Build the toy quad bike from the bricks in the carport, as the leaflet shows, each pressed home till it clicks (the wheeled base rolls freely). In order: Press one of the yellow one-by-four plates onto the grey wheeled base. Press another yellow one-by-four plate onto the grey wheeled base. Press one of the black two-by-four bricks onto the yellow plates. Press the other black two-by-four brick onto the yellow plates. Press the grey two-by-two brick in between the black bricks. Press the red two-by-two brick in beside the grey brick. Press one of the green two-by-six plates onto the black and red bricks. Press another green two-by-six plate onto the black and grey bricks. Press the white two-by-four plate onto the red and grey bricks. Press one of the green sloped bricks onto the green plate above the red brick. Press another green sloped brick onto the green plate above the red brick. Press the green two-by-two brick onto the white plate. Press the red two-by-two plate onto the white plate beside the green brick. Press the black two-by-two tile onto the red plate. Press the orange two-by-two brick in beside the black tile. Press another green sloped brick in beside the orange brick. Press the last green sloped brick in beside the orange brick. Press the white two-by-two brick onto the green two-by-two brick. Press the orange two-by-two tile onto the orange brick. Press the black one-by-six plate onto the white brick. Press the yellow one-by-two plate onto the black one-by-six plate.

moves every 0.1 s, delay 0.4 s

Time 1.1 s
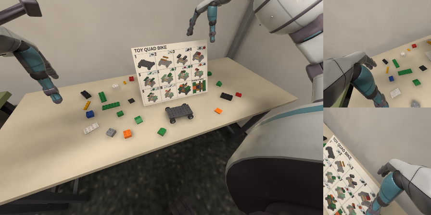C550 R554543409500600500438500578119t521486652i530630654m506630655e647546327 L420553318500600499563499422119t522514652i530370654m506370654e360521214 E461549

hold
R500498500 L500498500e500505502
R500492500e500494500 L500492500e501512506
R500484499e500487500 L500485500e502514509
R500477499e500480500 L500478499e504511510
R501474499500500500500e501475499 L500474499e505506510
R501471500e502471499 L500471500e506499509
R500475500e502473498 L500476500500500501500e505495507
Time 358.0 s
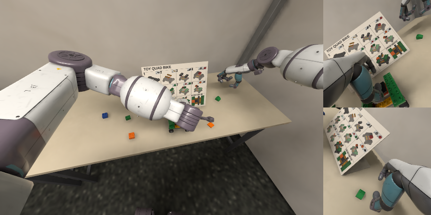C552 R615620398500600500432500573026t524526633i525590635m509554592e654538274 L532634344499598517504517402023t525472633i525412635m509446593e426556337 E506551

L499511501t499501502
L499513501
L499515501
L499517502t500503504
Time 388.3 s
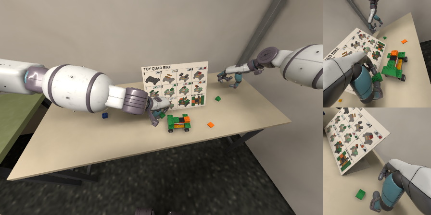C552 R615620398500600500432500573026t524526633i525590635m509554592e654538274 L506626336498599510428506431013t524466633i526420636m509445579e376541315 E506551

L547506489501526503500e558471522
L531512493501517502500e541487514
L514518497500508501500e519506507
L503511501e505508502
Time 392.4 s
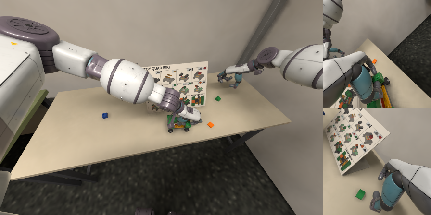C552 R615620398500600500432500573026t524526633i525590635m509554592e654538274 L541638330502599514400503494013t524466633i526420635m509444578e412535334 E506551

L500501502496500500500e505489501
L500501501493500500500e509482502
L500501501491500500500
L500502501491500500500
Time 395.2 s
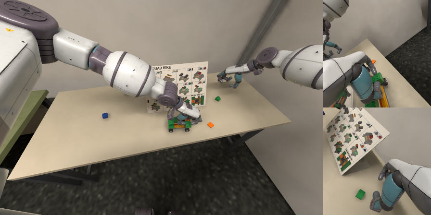C552 R615620398500600500432500573026t524526633i525590635m509554592e654538274 L541638329503600497400502494013t524466633i527420635m509444578e416527335 E506551

L500503500
L500503501
hold
hold
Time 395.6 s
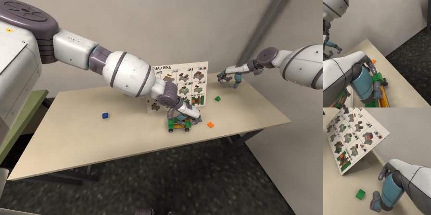C552 R615620398500600500432500573026t524526633i525590635m509554592e654538274 L541639329503600497400502494013t524466633i527420635m509444578e416527335 E506551

Lt502488496i502513494
L500501500t501494498i501507497
L500500500t500501500i500501500
Li500499500
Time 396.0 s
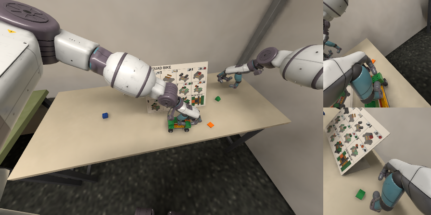C552 R615620398500600500432500573026t524526633i525590635m509554592e654538274 L541639330502600497400502494013t524466633i527420635m509444578e416527335 E506551

L500499500t500501500
L500496500t500501500i500498500
L500493500t500502500i500498500
L501490500t499506501i499494500m500500501
L501489500t500505500m500501507
L501489500t500502500i499496500m500502509
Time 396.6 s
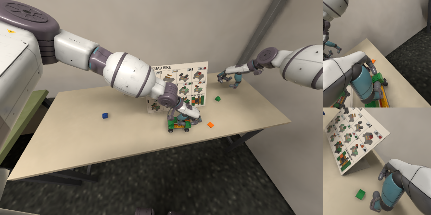C552 R615621398500600500432500573026t524526633i525590635m509554592e654538274 L541639330502600497400502494015t525467633i526419635m509444578e416527335 E506551

L501490500m500502509
L503492499501501497500m500500507
L506494499502501495500m500500505
L509496499502501493500
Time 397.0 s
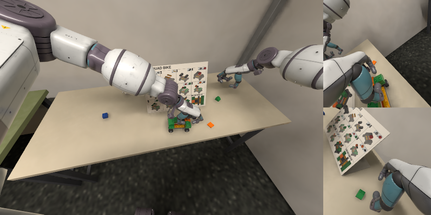C552 R615620398500600500432500573026t524526633i525590635m509554592e654538274 L542635330503600497400502494023t524472634i526414635m509444581e416525335 E506551

L510497500502502492500e493513499
L509498500502502492500e493514499
L508498500502501494500
L504501499501500496500
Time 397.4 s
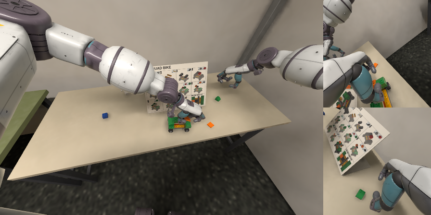C552 R615621398500600500432500573026t524526633i525590635m509554592e654538274 L543632329506600498400506495022t524472634i525412635m509446591e414525334 E506551

L502498500
L500500499
hold
hold
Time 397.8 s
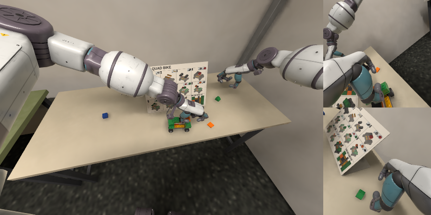C552 R615621398500600500432500573026t524526633i525590635m509554592e654538274 L547631329516599500401516497022t524472634i525412635m509446592e411530334 E506551

L501503500
L502505501500501500500
L501506501
L501506501
L500507500
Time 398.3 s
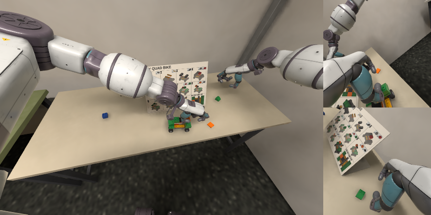C552 R615620398500600500432500573026t524526633i525590635m509554592e654538274 L548630329518598501402518497022t524472634i525412635m509446592e410532334 E506551

L500509500
L499510500t500502501
L499511500
L499513500t501505503
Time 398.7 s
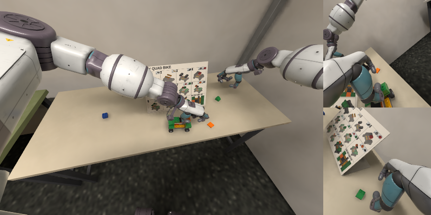C552 R615620398500600500432500573026t524526633i525590635m509554592e654538274 L548632329518598501402518498021t524471633i525412635m509446592e411532334 E506551

L500514501
L499514501t502508504
Lt502509505
Lt502511506
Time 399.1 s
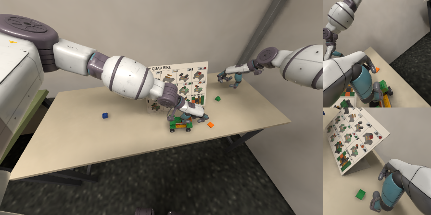C552 R616620398500600500432500573026t524526633i525590635m509554592e654538274 L549634330517599501402517498018t523468630i525412635m509446592e412534335 E506551

L499512500t502512507
L499511500t502512507
L499509500t502512507
L499507500
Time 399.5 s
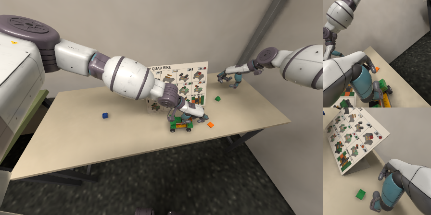C552 R616620398500600500432500573026t524526633i525590635m509554592e654538275 L549634330516599501401516498017t523466628i525412635m509446592e413534335 E506551

L500505501t503510506
L500504501
L500503500t503506504
L499502500
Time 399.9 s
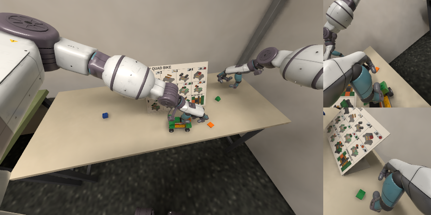C552 R616620398500600500432500573026t524526633i525590635m509554592e654538274 L549634330516599501401516498021t523471631i525412635m509446592e413533335 E506551

L499502500t503502503
L499502500t502500501
Lt502499500
Lt501498499
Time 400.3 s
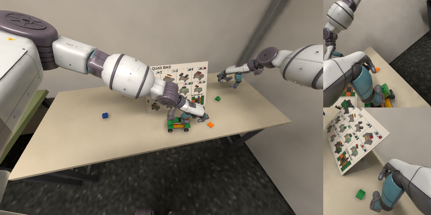C552 R615620398500600500432500573026t524526633i525590635m509554592e654538274 L549632329516599501401516498027t524477635i525412635m509446592e413532335 E506551

Lt501498499
Lt500498499
Lt500498499
Lt500498499
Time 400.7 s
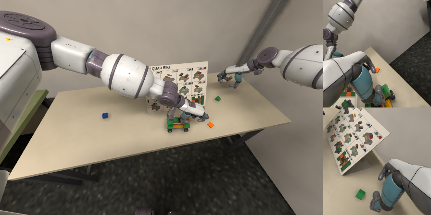C552 R615620398500600500432500573026t524526633i525590635m509554592e654538274 L548632329517599501401517498027t525476636i525412635m509446592e412532334 E506551

hold
Lt500499499
Lt499499500
hold
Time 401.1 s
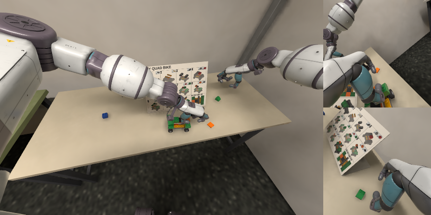C552 R615620398500600500432500573026t524526633i525590635m509554592e654538274 L548633329517599501402517498024t525474634i525412635m509446592e411533334 E506551

R500507497 L500498500t499502500i499498500
R501518491 L500495500
R502530485 L500490500500500501500
R503536483e506512490 L499485500i500499500e501481499
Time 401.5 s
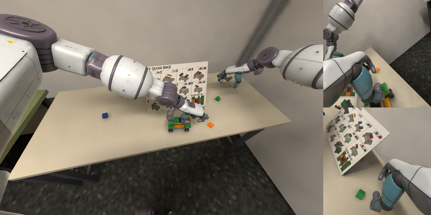C552 R615620398500600500432500573026t524526633i525590635m509554592e654538274 L548633329518598501402518498022t525472633i525412635m509446592e411533334 E506551

R503535484e504511493 L488484502500499501500e492477496
R501528489 L471487506500498501500e477477489
R500519494 L455491510500497501500e467474484
L447494514499496501500e458479479
